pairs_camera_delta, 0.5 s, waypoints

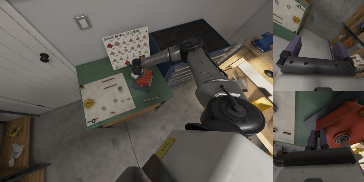R 3 -113 799, 0 38 93, 60 -74 30, 12. L -510 170 142, 0 37 93, -71 66 -26, 94. Base. Head -45 68. Camera 1628, 0 -37 -93

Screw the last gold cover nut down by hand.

R: position x=+0 y=+1 z=-1 rotation rx=+0.1 ry=+22.0 rz=+54.5 grip=-5 | L: position x=+0 y=+0 z=+0 | base forward=+0 left=+0 turn_left=+0.0
